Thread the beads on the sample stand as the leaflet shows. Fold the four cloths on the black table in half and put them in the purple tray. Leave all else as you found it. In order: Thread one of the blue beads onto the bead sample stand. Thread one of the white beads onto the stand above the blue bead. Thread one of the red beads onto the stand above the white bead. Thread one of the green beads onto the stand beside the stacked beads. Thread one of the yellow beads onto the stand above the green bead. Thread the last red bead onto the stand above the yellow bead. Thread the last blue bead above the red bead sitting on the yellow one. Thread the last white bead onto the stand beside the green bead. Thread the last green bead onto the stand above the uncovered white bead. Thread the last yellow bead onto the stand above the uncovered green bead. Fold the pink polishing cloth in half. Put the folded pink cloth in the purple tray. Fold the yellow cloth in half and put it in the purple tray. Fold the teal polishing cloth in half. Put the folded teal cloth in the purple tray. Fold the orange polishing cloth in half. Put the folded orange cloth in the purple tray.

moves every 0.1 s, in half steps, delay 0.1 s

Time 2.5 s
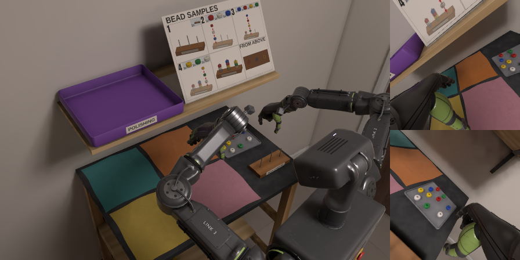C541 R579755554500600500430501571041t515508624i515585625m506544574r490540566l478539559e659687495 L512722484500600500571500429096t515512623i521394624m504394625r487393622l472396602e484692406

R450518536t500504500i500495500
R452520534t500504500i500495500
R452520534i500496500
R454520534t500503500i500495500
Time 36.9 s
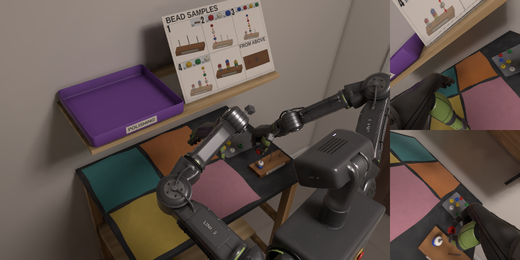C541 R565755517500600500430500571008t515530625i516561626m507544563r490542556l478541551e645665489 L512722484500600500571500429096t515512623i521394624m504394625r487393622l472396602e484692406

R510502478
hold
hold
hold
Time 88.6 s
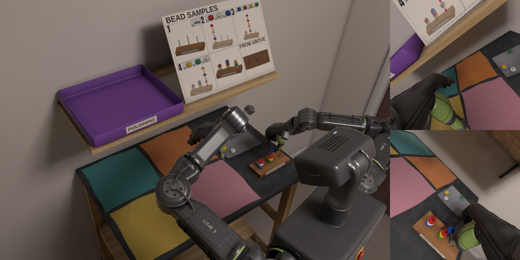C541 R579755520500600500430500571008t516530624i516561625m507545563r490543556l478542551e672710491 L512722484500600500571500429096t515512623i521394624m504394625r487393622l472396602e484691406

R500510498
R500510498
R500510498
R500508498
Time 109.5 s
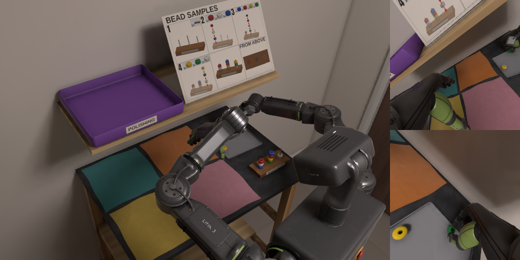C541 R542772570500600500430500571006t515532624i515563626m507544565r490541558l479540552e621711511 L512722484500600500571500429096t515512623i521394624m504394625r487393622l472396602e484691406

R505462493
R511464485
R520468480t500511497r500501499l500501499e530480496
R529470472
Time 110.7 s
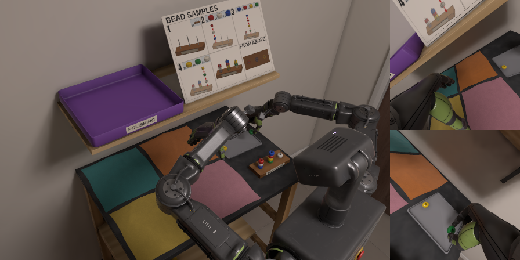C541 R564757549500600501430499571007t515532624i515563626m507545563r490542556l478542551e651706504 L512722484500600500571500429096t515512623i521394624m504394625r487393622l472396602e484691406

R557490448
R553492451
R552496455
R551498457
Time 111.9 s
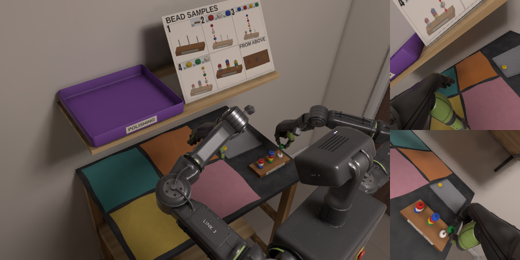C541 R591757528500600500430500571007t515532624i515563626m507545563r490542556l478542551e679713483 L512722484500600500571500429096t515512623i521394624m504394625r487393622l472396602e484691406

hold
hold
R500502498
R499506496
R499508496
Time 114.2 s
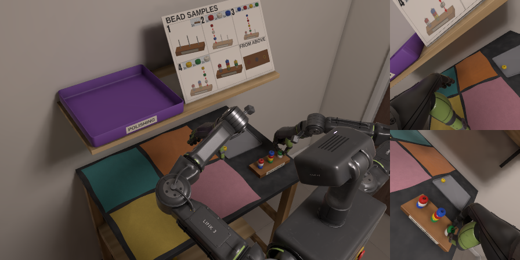C541 R591766528500600500430500571008t515531624i515563626m507545563r490543556l478542551e679713483 L512722484500600500571500429096t515512623i521394624m504394625r487393622l472396602e484691406

Rt500493500i500508500m500500502r500499502l500499501
Rt500493500m500499505r500500504l501497503
Rt500496500i500504500m500500506r500499504l500498504
Rm499500506r500497504l501498506
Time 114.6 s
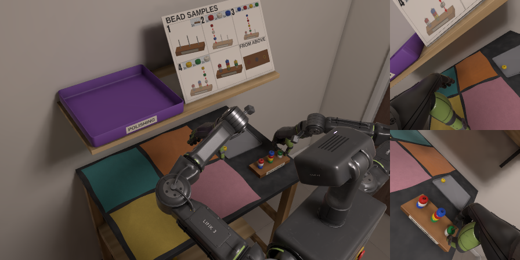C541 R591766528500600500430500571018t515524624i515570626m507544565r490542558l478541552e679713483 L512722484500600500571500429096t515512623i521394624m504394625r487393622l472396602e484691406

Rm499500506r500497504
Rm500500502r500498504l501500504
Ri500499499m500500502r500500502l500500502
Rm500500502r500500502
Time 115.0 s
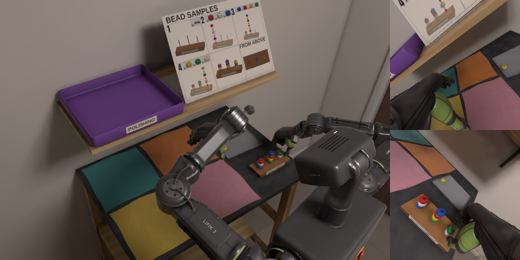C541 R591766528500600500430500571020t515523624i515572626m506544572r490539563l479539558e679713483 L512722484500600500571500429096t515512623i521394624m504394625r487393622l472396602e484691406

Rm500500502l500500501
Rr500501502
Rm500500501
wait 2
R500484498
R500470498
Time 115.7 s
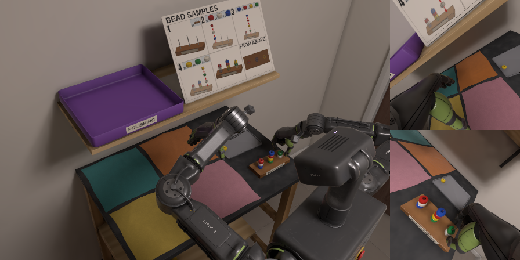C541 R591766528500600500430500571019t515523624i515571625m506544574r490540566l478539560e679713483 L512722484500600500571500429096t515512623i521394624m504394625r487393622l472396602e484691406

R502458498
R498456498
R479468508
R460480522
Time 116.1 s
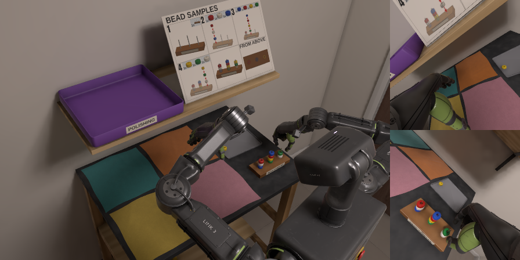C541 R591758528500600500430500571019t515523624i515571625m506544574r490540566l478539560e679713483 L512722484500600500571500429096t515512623i521394624m504394625r487393622l472396602e484691406

R443490534
R434494538
R435498533
R440500524e444480538 Le502498502
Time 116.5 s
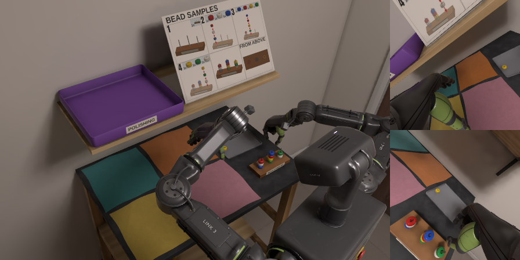C541 R579756535500600500430500571019t515523624i515571625m506544574r490540566l478539560e669710493 L512722484500600500571500429096t515512623i521394624m504394625r487393622l472396602e484691406

R442502518502502500500
R440502516502504502500
R440510514500504500500
R437512513500504500500
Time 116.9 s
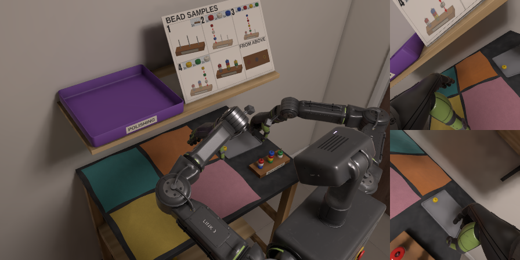C541 R566757540500600500431500572019t515523624i515571625m506544574r490540566l478539560e656706501 L512722484500600500571500429096t515512623i521394624m504394625r487393622l472396602e484691406

R436516509500506500500
R436518505502506502500
R435520501502506502500
R434522499500508500500
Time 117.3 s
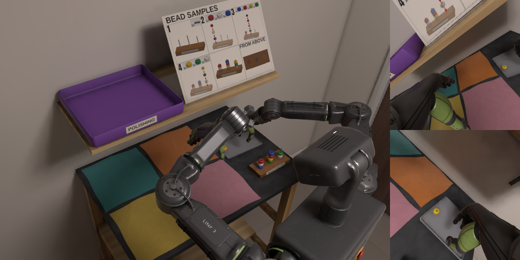C541 R552761543500600500433500575019t515523624i515571625m506544574r490540566l478539560e642705507 L512722484500600500571500429096t515512623i521394624m504394625r487393622l472396602e484691406

R438524496500508500500
R444524493502506500500
R458518494502504502500
R472512493500504502500e466498503
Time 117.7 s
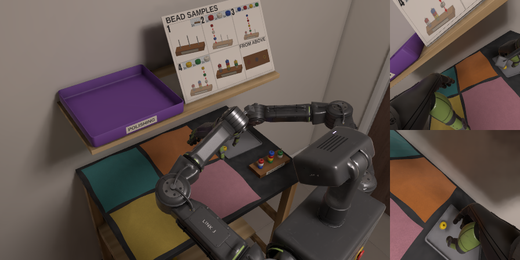C541 R538766543501600500438501578019t515523624i515571625m506544574r490540566l478539560e628706510 L512722484500600500571500429096t515512623i521394624m504394625r487393622l472396602e484691406

R487504495e484498501
Re496502501
hold
hold
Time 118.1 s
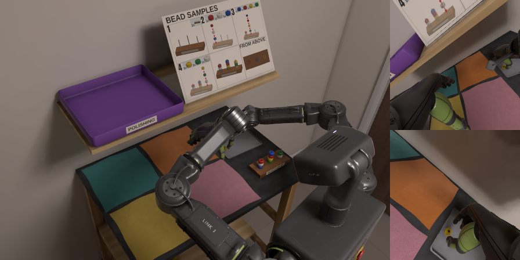C541 R534768542500600500439500579019t515523624i515571625m506544574r490540566l478539560e624706511 L512722484500600500571500429096t515512623i521394624m504394625r487393622l472396602e484690406

hold
hold
R500500498
R500504500
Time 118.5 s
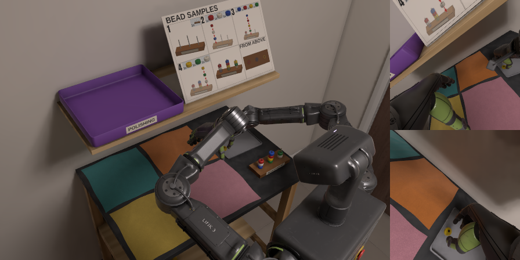C541 R534768543500600500439500579019t515523624i515571625m506544574r490540566l478539560e624706511 L512722484500600500571500429096t515512623i521394624m504394625r487393622l472396602e484690406

R500508498
R502512498
R502514498
R502512498
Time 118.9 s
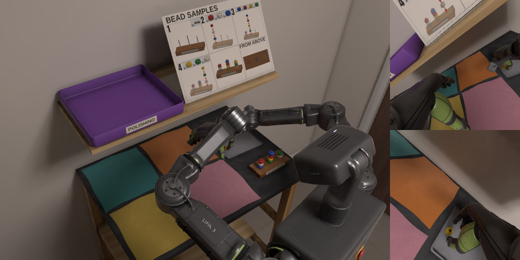C541 R534771543500600500439500579019t515523624i515571625m506544574r490540566l478539560e624707511 L512722484500600500571500429096t515512623i521394624m504394625r487393622l472396602e484690406

R499510496
R500508498
R500504498
hold
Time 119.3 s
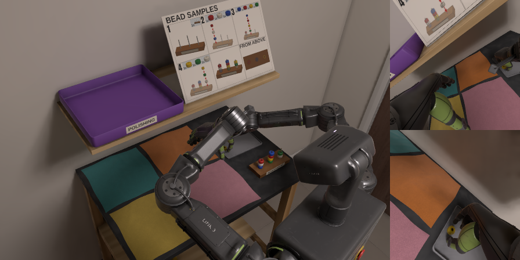C541 R534774543500600500439500579019t515523624i515571625m506544574r490540566l478539560e624709511 L512722484500600500571500429096t515512623i521394624m504394625r487393622l472396602e484690406

R499498496
Rt500505500i500497500
hold
R502498498t500505500i500497500
Rt500504500i500497500
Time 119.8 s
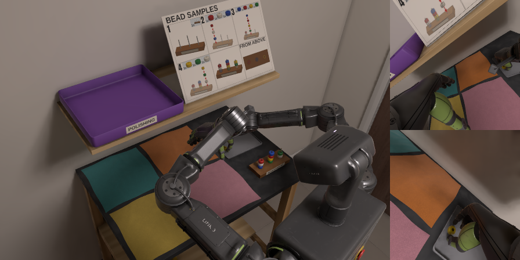C541 R534774543500600500439500579014t515527624i515569625m506544574r490540566l478539560e623709511 L512722484500600500571500429096t515512623i521394624m504394625r487393622l472396602e484690406

Rt500504500i500497500
Rt500504500i500497500
Rt500504500i500497500
Rt499500500i500501500
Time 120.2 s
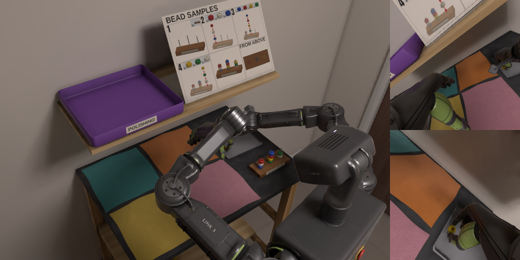C541 R534774543500600500439500579009t515531625i516566625m506544574r490540566l478539560e624709511 L512722484500600500571500429096t515512623i521394624m504394625r487393622l472396602e484690406

Rt500503499i500496499m500500499r500500499
Rt501508498i501492498m500500497r500500497l501500498
Rt501511496i501489497
Rt501510497m500500497r500500497l501500497
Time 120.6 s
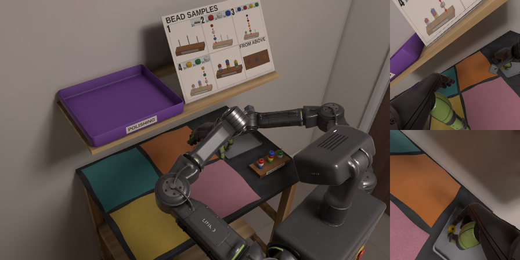C541 R534774543500600500439500579007t515533624i516565625m506544572r490540564l479539558e624709511 L512722484500600500571500429096t515512623i521394624m504394625r487393622l472396602e484690406

Rt501510497i501490497m500500497r500500497
Rm500500497r500500497l501500497
Rm500500497r500500497
Rm500500497r500500497l500500498
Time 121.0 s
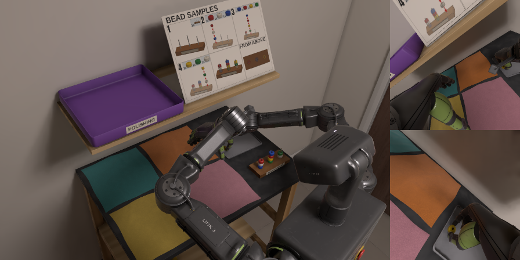C541 R534774543500600500439500579006t515533624i515565625m506544569r490540561l479539555e624709511 L512722484500600500571500429096t515512623i521394624m504394625r487393622l472396602e484690406

Rm500500497l500500498
R500496498m500500497r500501497l500500498
R500488498
R499476496m500501497l500501499
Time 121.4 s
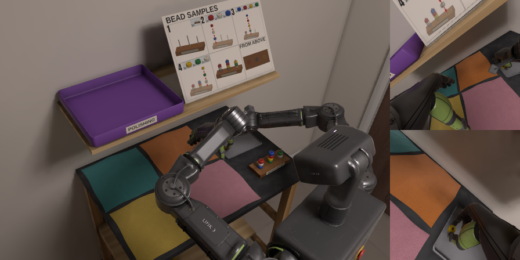C541 R534774543500600500439500579006t515533624i515565625m507544565r491540558l479539553e624709511 L512722484500600500571500429096t515512623i521394624m504394625r487393622l472396602e484690406

R503468495
R507464496r499501499l500501499
R516464497
R524466495500498500500
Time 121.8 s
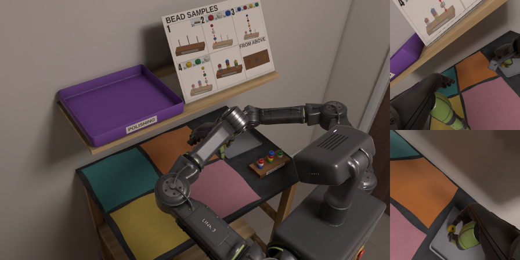C541 R535768543500600500439500579007t515533624i515565625m507545563r490541557l479540552e625707511 L512722484500600500571500429096t515512623i521394624m504394625r487393622l472396602e484690406

R538470496502496498500t500510497r500502499l500501499e538486495
R548474496500496498500e547484491
R556474497500496500500e557494489
R562474496500496500500
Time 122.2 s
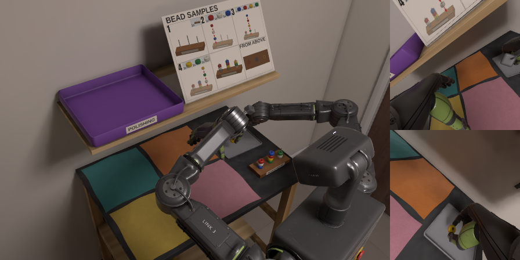C541 R544762542500600500437500578007t515533624i515565625m507545563r490543556l478541551e633704509 L512722484500600500571500429096t515512623i521394624m504394625r487393622l472396602e484691406

R567476497500496500500
R570482494500496500500
R572482492500494500500
R571484490
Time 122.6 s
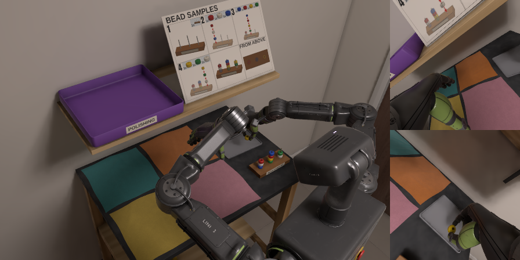C541 R560757542500600500434499576007t515533624i515565625m507545563r490543556l478541551e648705505 L512722484500600500571500429096t515512623i521394624m504394625r487393622l472396602e484690406

R571488486500496498500
R566490483500494500500
R559492478
R552494473500498500500
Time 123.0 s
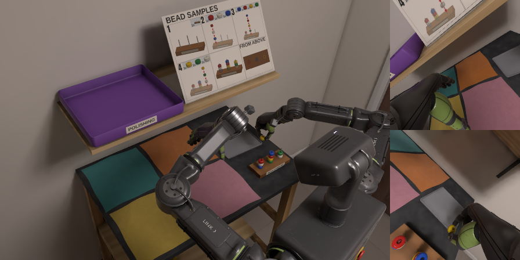C541 R575756539500600501432499573007t515533624i515565625m507545563r490543556l478541551e663708498 L512722484500600500571500429096t515512623i521394624m504394625r487393622l472396602e484691406

R549496470500498498500
R547498468500498498500
R542502467500498500500
R538502468498498500500
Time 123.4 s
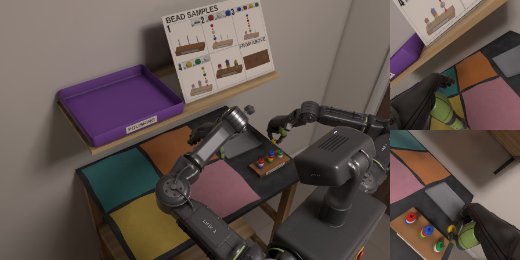C541 R585755532500600501431500572007t515533624i515565625m507545563r490543556l478541551e673711490 L512722484500600500571500429096t515512623i521394624m504394625r487393622l472396602e484691406

R529502474
R518502480500498500500
R508500490
hold
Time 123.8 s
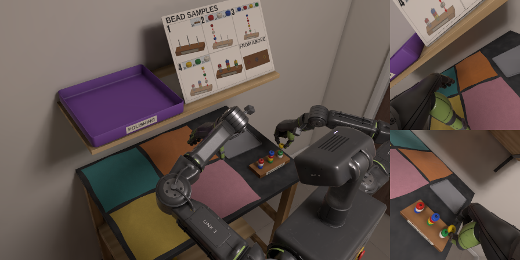C541 R591756527500600500430500571007t515533624i515565625m507545563r490543556l478541551e679713483 L512722484500600500571500429096t515512623i521394624m504394625r487393622l472396602e484691406

hold
hold
hold
R501502496
R499506496
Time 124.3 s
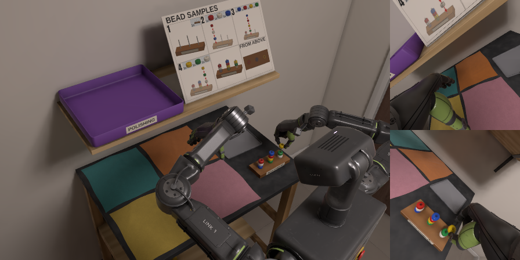C541 R591756528500600500430500571007t515533624i515565625m507545563r490543556l478541551e679713483 L512722484500600500571500429096t515512623i521394624m504394625r487393622l472396602e484691406

R500508498
R500508498
R502508498
R499506496
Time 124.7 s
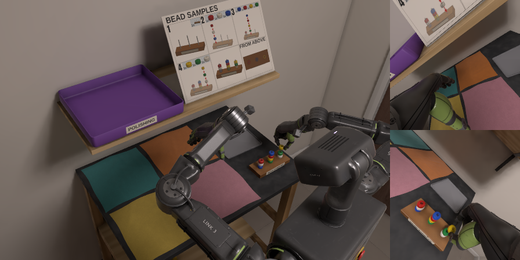C541 R591759528500600500430500571007t515533624i515565625m507545563r490543556l478541551e680713483 L512722484500600500571500429096t515512623i521394624m504394625r487393622l472396602e484691406

R499508496
R500512498
R502510498e500506498
R500506498e498508498
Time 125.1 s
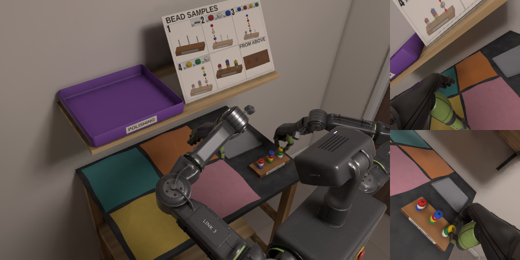C541 R591761528500600500430500571007t515533624i515565625m507545563r490543556l478541551e680713483 L512722484500600500571500429096t515512623i521394624m504394625r487393622l472396602e484691406

hold
hold
hold
hold
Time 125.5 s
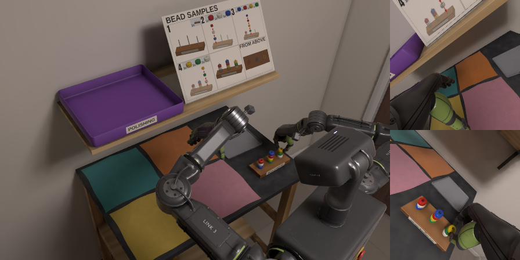C541 R591762528500600500430500571007t515533624i515565625m507545563r490543556l478541551e680714483 L512722484500600500571500429096t515512623i521394624m504394625r487393622l472396602e484691406

Rt500507498i501492498
Rt500503499i500497499
Rt500499500i500501500
Rt500497500i500503500
Rt500495500i500505500
Rt500487500i500510500m500499505r500498504l500500503
Rt500490500i500506500m500499506l500499503
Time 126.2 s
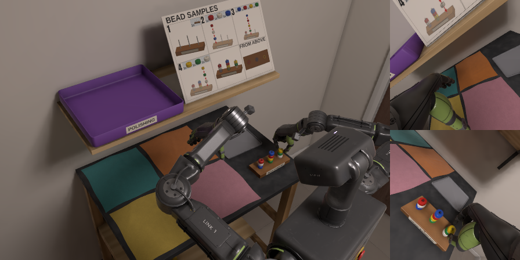C541 R591762528500600500430500571013t515528624i515569625m507545563r490543556l478541551e680714483 L512722484500600500571500429096t515512623i521394624m504394625r487393622l472396602e484691406

Rm500500506r500498507l501498506
Rm500500506r500500504l500499503
Rm500500505r500500504
Rm500499504l500500502
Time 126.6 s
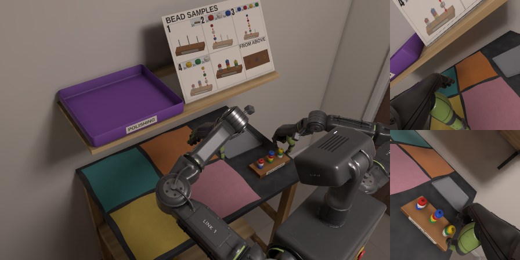C541 R591762528500600500430500571024t515520624i515574625m507544571r490541562l478540556e680714483 L512722484500600500571500429096t515512623i521394624m504394625r487393622l472396602e484691406

Rr500500502
Rr500500502
Rl500500502
Rr500499501
Rr500499501l501500501
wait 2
R501488496e500492500 L500488498e502492502
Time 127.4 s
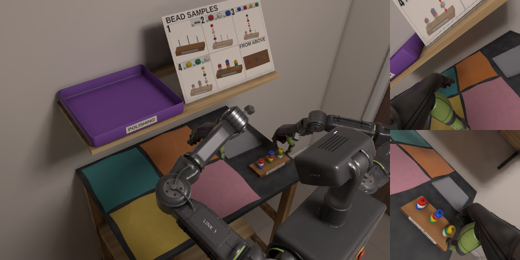C541 R591762528500600500430500571024t515520624i515574625m507543574r490540566l479540559e680714483 L512722484500600500571500429096t515512623i521394624m504394625r487393622l472396602e484691406

R501472496e500476500 L500474498e502478502
R500458498e500468500 L501458496e502464502
R500450498e500464500 L499450496e502458502
R500456498e500462500 L499456496e502460502
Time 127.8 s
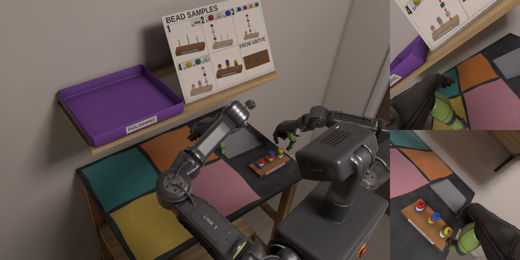C541 R591756528500600500430500571024t515520624i515574625m507543574r490540566l479540559e680710483 L512715484500600500571500429096t515512623i521394624m504394625r487393622l472396602e484686406

R499464496e500462500 L500462498e502464502
R499466496e500466500 L500466498e500466502
R502460498e500462500 L501462496e500462502
R502458498e500458500 L499460496e500460502
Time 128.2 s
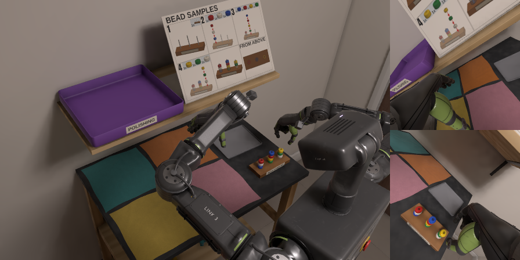C541 R591747527500600500430500571024t515520624i515574625m507543574r490540566l479540559e680702483 L512707484500600500571500429096t515512623i521394624m504394625r487393622l472396602e484678406

R501468496e500458500 L499468496e498466502
R499482496 L499484496e501482504
Le500496500
hold
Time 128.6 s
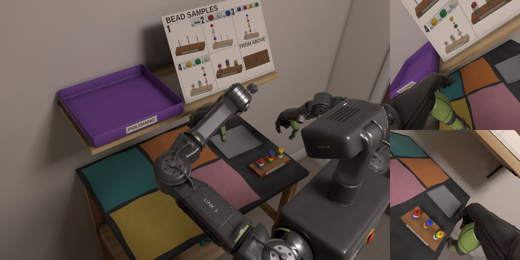C541 R591742527500600500430500571024t515520624i515574625m507543574r490540566l479540559e680693483 L512702484500600500571500429096t515512623i521394624m504394625r487393622l472396602e484671406

hold
R500496498
Ri500500501
Rt500497501i500504502m499500504
Rt500488502i502514502m499501518r500497509l500498504
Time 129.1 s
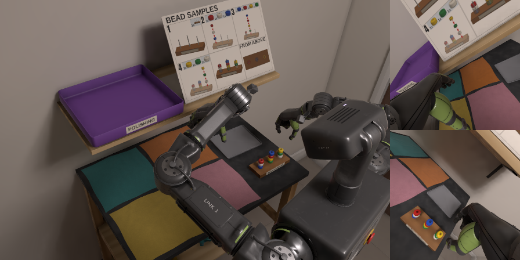C541 R591742528500600500430500571024t515520624i515574625m507543574r490540566l479540559e680694483 L512702484500600500571500429096t515512623i521394624m504394625r487393622l472396602e484671406

Rt500477501i503522500m498520540r499505534l501498522
Rt501474498i503525497m498550545r497542554l497519545
Rt501480497i505518497m499560532r499561545l493556541
Rm500538512r498556521l491560522
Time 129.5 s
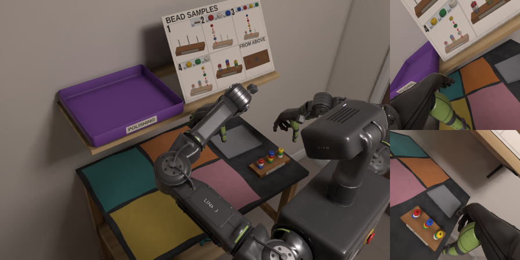C541 R591742528500600500430500571065t515499625i518596626m504561614r489545602l480538584e680694483 L512702484500600500571500429096t515512623i521394624m504394625r487393622l472396602e484671406

Rm500520500l496546499
Rm500508499r499514498l500517494
Rl501508496
Rt500501500i500499500m500501500r500504499l500503498 Lr500501500
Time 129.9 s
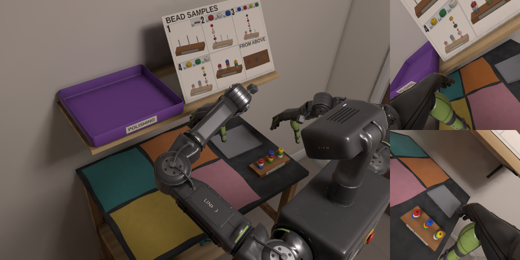C541 R591742528500600500430500571096t515488623i521605624m504605625r487604623l473600605e680694483 L512702484500600500571500429096t515512623i521394624m504394625r487393622l472396602e484671406

R496496493l499504498 L503504493500502500500t500499500i500501500m500501500
R491498485t500503501i500498501m500497500r500498500l499500500 L508512490500504500500t500497501i500503501m500503500r500503500l500502501
R484498479500498500500l500499501 L513524483500506500500t500492502i500505501m500505500
R478498472t499504501i500496501m500497500r500498500 L518534476502508500500t500496501m500503500r500503500
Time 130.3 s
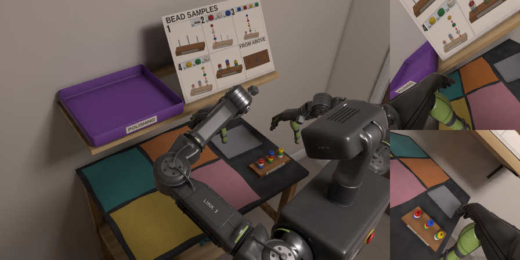C541 R590742526500600500430500571096t516489623i521604624m504605625r487605622l472604603e679694483 L513703483500600500570500428096t515511623i521396625m504395625r487395622l472396603e483672405

R473500465500496500500t500507501i500495501m500499500r500497500l500498501 L521542473502510500500t500495501i500503501m500500501r500503500l500502501
R470502461t500504500i500497500m500498500r500499500 L523546473500512500500t500499500i500502500m500502500l500499500
R472504461500496498500t500503501i500499500r500496500l500497501 L525548473500512500500t500494501i500504501r500504500l500503502
R472504463t500506501i500497500m500497500r500494500l500497501 L523548473500512500500t500500499i500501500m500501500r500502500l500499500
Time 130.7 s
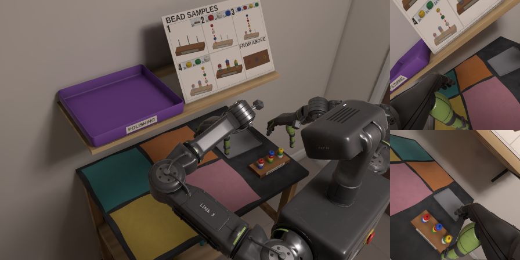C541 R584743520500600500428500569090t515496624i521599626m504602625r487602622l472600605e677693486 L517713478500600500564500423091t515505625i521400626m504397626r488398622l472398604e480677403

R473504465500496500500t500502500i500496500m500495500r500496500 L521550473500510500500t500498500i500503500m500505500r500505500l500502501
R472504463t500502499i500495500m500495500r500496500l500499500 L521552473500510498500t500495501i500502500m500503500r500505500l501505503
R474506462500496500500t500501499i500497500m500495500r500496500 L522550475500510498500t500499500i500500499m500501500r500502500l500502501
R475508464500496500500t500501500i500499500m500499500r500495500l499500500 L522552475500510500500t500498499i500502499m500505500r500505500l500504502
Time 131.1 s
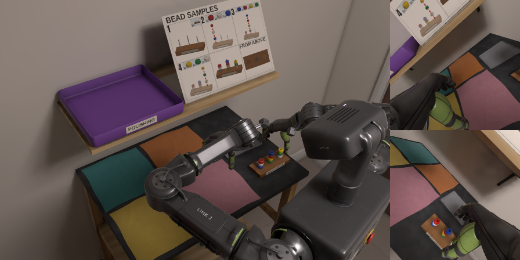C541 R578744512500600500426500567082t515499625i521595626m504597625r488597622l473593608e673691490 L522724473500600500557500418083t515502625i521404626m504402625r488404622l472401605e478683402

R475508466500496500500t500507501i500496500m500497500 L522552477500510500500l500502501
R475510466500496500500t500505500i500496500m500495500r500496500l499500500 L520552478500510500500t500498500i500505500r500505500
R477512466500496500500i500496500 L520552478500510500500t500496500i500505500m500505500r500503500l500504502
R477514466500496500500t500498500i500499500m500499500r500496500l499500500 L520552478500510500500t500491501i500505501m500502500r500504500l500505502
